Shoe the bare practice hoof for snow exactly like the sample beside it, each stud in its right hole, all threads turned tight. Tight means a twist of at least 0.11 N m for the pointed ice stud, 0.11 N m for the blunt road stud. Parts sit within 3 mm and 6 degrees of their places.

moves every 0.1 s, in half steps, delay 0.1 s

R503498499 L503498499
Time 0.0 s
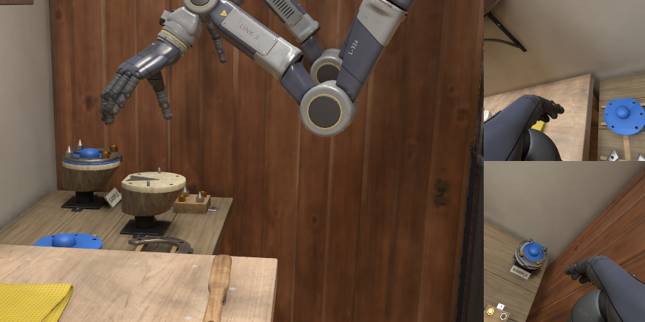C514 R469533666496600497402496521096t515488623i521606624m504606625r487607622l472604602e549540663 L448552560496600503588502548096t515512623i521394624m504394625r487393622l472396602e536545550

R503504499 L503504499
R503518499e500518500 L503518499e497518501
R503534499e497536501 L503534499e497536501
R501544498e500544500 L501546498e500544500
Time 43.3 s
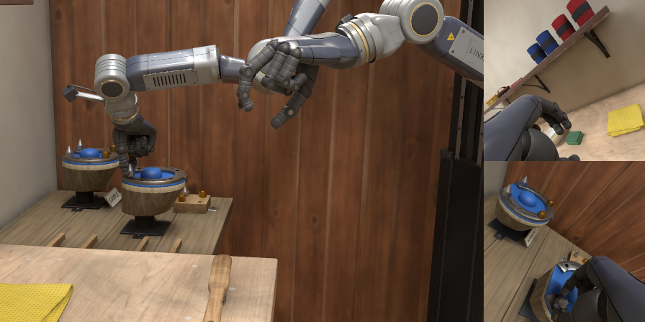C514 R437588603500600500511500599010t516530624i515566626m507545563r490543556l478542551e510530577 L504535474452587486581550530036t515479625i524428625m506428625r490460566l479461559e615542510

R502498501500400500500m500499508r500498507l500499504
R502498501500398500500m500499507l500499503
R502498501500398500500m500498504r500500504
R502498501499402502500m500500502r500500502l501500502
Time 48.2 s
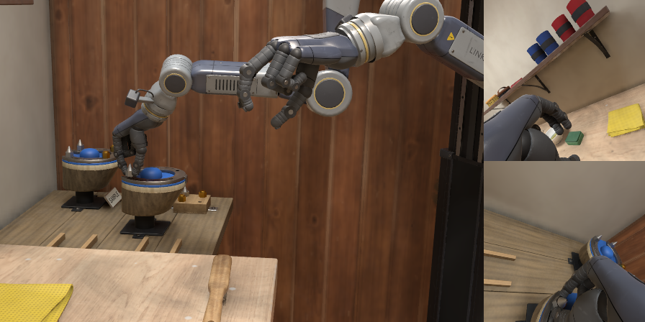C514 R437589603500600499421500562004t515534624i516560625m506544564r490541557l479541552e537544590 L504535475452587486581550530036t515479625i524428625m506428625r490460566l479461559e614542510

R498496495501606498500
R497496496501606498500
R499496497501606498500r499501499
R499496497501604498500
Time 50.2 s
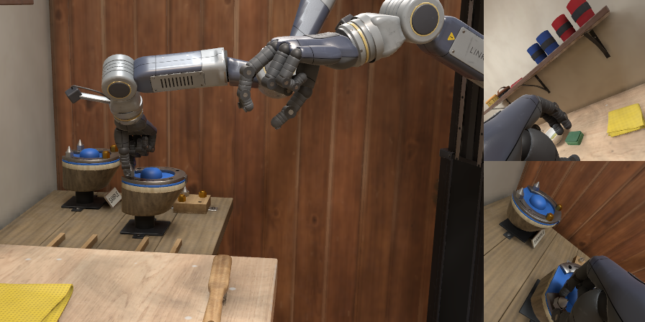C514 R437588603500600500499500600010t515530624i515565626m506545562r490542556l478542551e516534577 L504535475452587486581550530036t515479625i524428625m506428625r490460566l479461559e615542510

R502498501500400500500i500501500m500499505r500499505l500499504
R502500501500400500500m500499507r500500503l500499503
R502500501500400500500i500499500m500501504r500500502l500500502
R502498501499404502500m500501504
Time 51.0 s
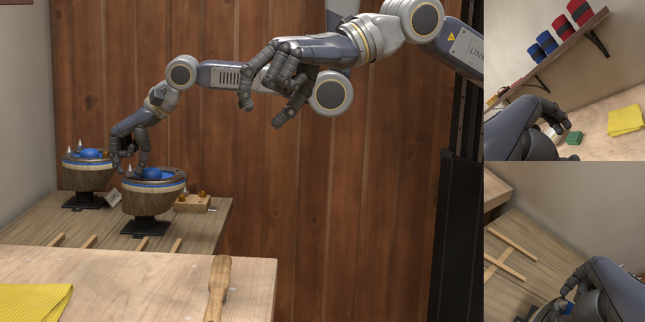C514 R437588602500600501400500506012t515528624i515567625m506544573r490541564l478539557e540545596 L504535475452587486581550530036t515479625i524428625m506428625r490460566l479461559e614542510

R503500504498406499500m500500501
R501500503498402499500r500500501
R501498503500398500500
R503496504500398500500
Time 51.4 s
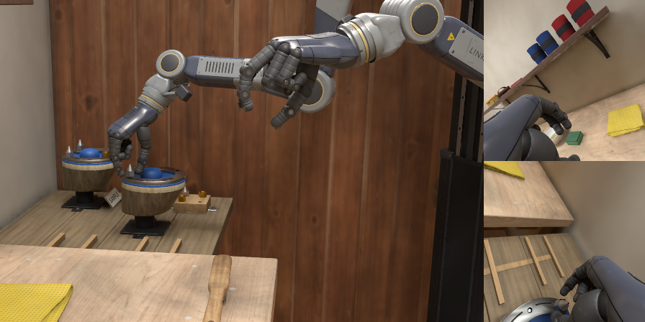C514 R437588602500600500420500439012t515528624i515567625m506543574r490541566l478539559e530543602 L504535475452587486581550530036t515479625i524428625m506428625r490460566l479461559e614542510

R503498504498398499500
R503498504498398499500
R503496504500400500500
R502496501500402500500
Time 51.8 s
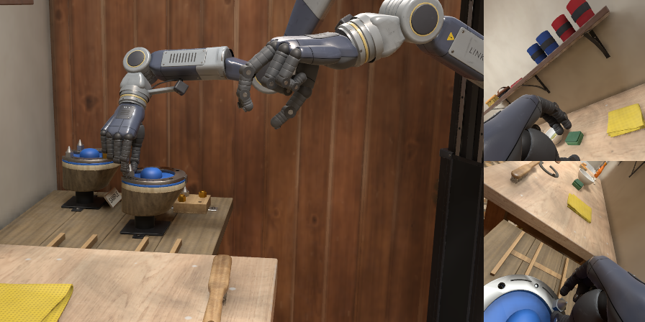C514 R437588602500600500486500401013t515527624i515567625m506543574r490541566l478539559e510533610 L504535475452587486581550530036t515479625i524428625m506428625r490460566l479461559e614542510

R502496501500420500500
R504496500500458500500
R507498499500488500500
hold
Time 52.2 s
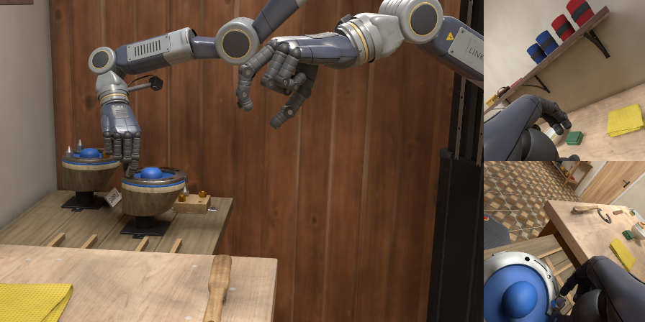C514 R437588603500600500541500409013t515527624i515567625m506543574r490541566l478539559e494520614 L504535475452587486581550530036t515479625i524428625m506428625r490460566l479461559e615542510

hold
hold
R500502500500484500500t500502500i500499500
R498502499500472500500t500505500i500496500
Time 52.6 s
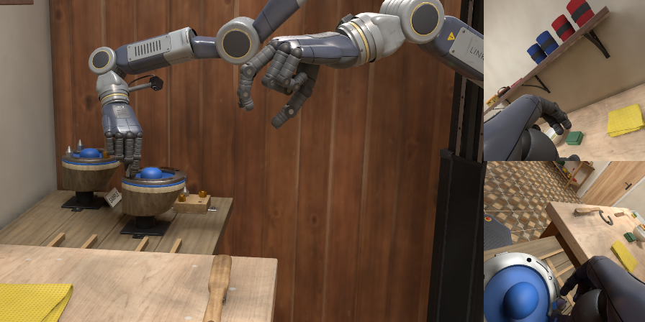C514 R437588603500600500542500409013t515527624i515567625m506543574r490541566l478539559e495520613 L504535475452587486581550530036t515479625i524428625m506428625r490460566l479461559e615542510

R501498498502482501500
R503498499502498501500t500504500i500496500
R504500500500514500500t500504500i500496500
R504498500499530502500t500499500i500496500
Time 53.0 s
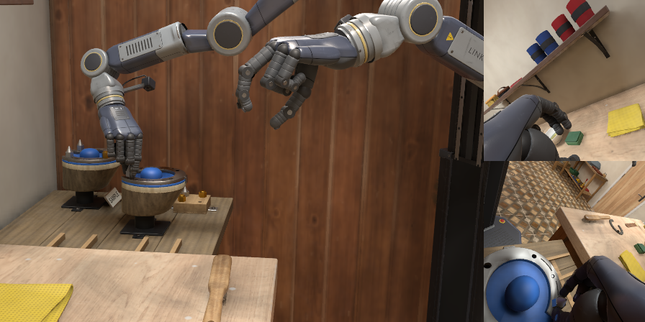C514 R437589603500600501553500415006t515532624i516563625m506543574r490541566l478539559e490515613 L504535475452587486581550530036t515479625i524428625m506428625r490460566l479461559e615542510

R505500498499558502500t500502499i500497499
R504500497500582500500t501510497i501491497m500500498r500500498l501500499
R503498499500594500500t503519494i503485494m500500497r500500497l501500497
R503498499500600500500t503521493i503483494m500500497
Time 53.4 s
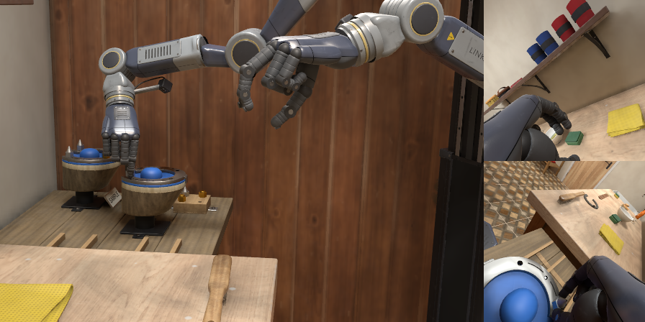C514 R437589603500600500514500401005t514532624i516561625m506543574r490541565l478539559e502528613 L504535475452587486581550530036t515479625i524428625m506428625r490460566l479461559e615542510

R504498497500602500500i503483494m500500497r500500497l501500497
R505498496500602500500t504520493m500500497r500500497
R504498497499602502500m500500497l501501498
R503498495499602502500m500500497r500501497l500500498
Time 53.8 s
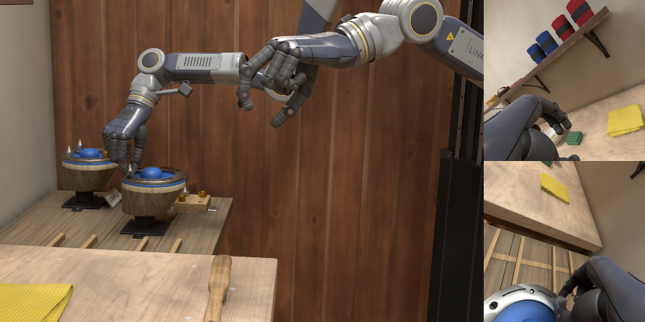C514 R437589603501600500440501420003t513533624i516560625m506544570r490540561l479540555e523540605 L504535475452587486581550530036t515479625i524428625m506428625r490460566l479461559e614542510

R503498495500598500500
R501498494500592500500t505519493i502483493m500500497r500501497l500500498e551508470
R501498494502588501500e533504467
R501498494502586501500m500500497r500501498l500501498e516502468
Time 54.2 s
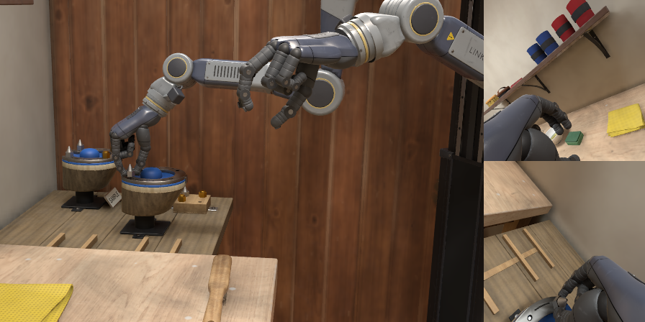C514 R437589603500600499402500482003t513534624i516560625m506544567r490541559l479540553e538544598 L504535475452587486581550530036t515479625i524428625m506428625r490460566l479461559e614542510

R498496495502586501500e499498463
R499498493502592501500e480492456
R499498493500596500500m500501498r500501499l500501499
R498498495500598500500
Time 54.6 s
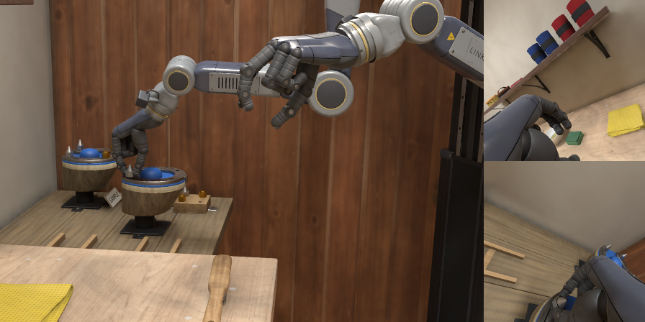C514 R437589603500600500412500548003t514534624i516560625m507544564r490542557l478541551e539544591 L504535475452587486581550530036t515479625i524428625m506428625r490460566l479461559e614542510

R497498494501602498500
R497496494501604498500
R498496495501602498500
R497496496501602498500
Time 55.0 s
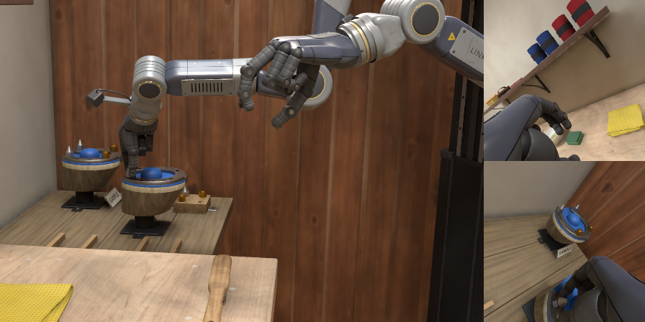C514 R437589603500600499471501596004t514534624i516560625m507545563r490543556l478542551e525538579 L504535475452587486581550530036t515479625i524428625m506428625r490460566l479461559e614542510

R496496498501602498500e386420473
R496496498501596498500
R497496496500590500500t506520493
R498494499500562500500
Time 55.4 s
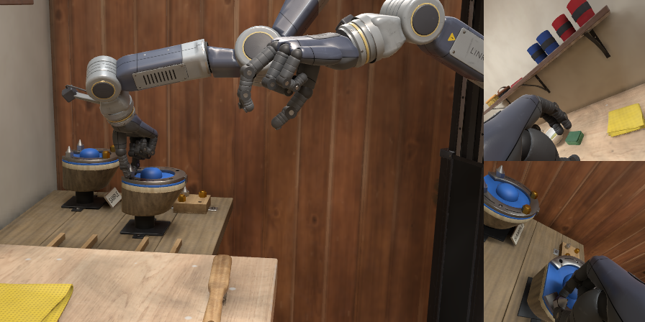C514 R437589603500600500546500589004t514534624i516560625m507545563r490543556l478542551e502523575 L504535474452587486581550530036t515479625i524428625m506428625r490460566l479461559e614542510

R498494499500524500500
R498494499500504500500
hold
Rt505517494i503484494
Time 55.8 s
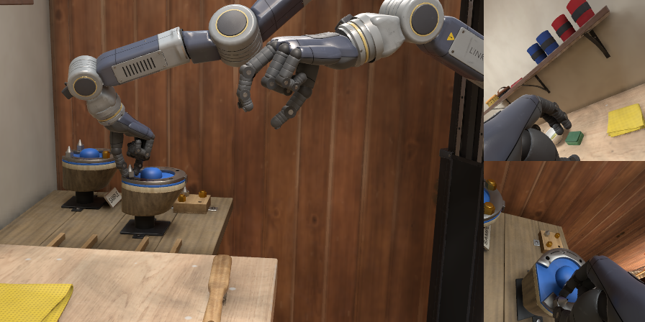C514 R437589603500600500569500572003t515534624i516561625m507545563r490543556l478542551e493516579 L504535475452587486581550530036t515479625i524428625m506428625r490460566l479461559e615542510

R497494501500494500500t501508498i501493498
R497494501500486500500t499500500i500501500
R497494501500460500500t500498500i500502500
R498496499500426500500t500497500i500503500
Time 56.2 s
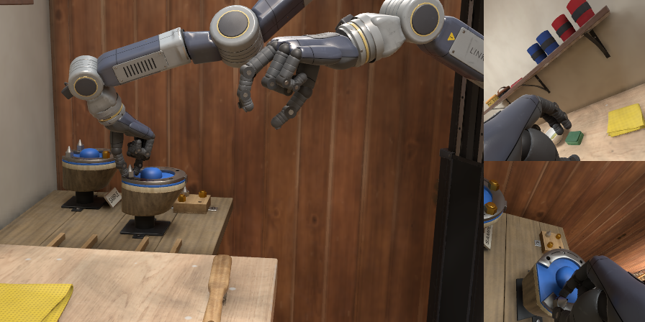C514 R437589603500600500566500575005t515533624i515562625m507545563r490543556l478542551e494517578 L504535475452587486581550530036t515479625i524428625m506428625r490460566l479461559e615542510

R502496496500406500500t500497500i500503500e599570474
R502496496500400500500
R503496499500398500500
R503496499500398500500t500498500m500500502r500499501l500499501
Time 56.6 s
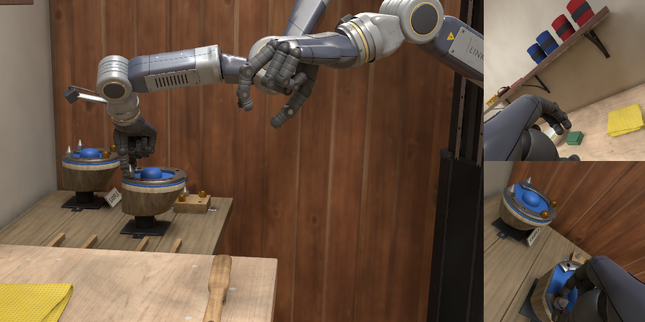C514 R437589603500600500507500600010t515530624i515565625m507545563r490543556l478542551e514531574 L504535475452587486581550530036t515479625i524428625m506428625r490460566l479461559e615542510

R500498500500398500500m500499506r500497503
R500498500500398500500m500498507r500498506l500499504
R502498501500400500500m500500505r500499504
R502498501499404502500t501499500m500501504r500500503l501499506
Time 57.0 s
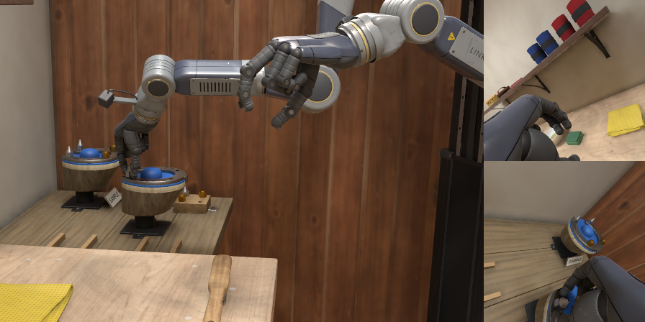C514 R437589602501600500435500576011t515529624i515566625m507543568r490540559l478540552e533542584 L504535475452587486581550530036t515479625i524428625m506428625r490460566l479461559e615542510

R502498501499406502500m500501504r500500502e528510546
R502498501499410502500t500499500m500500502r500500502l501499504e509506543
R501500503498412499500m499500502r500500502l500500502e491502536
R501500503498410499500m499500502r500500502e472498533
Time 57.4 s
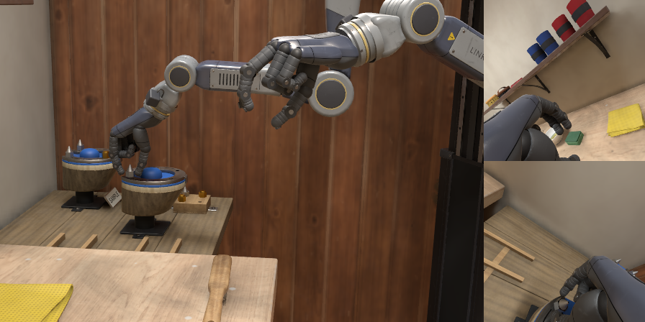C514 R437588602500600501401500513012t515528624i515566625m507544572r490540563l479539558e540545594 L504535475452587486581550530036t515479625i524428625m506428625r490460566l479461559e614542510

R501500503498408499500r500500502l500500501
R501500503498404499500m500500501r500500502
R501498503500400500500
R502498505499398502500
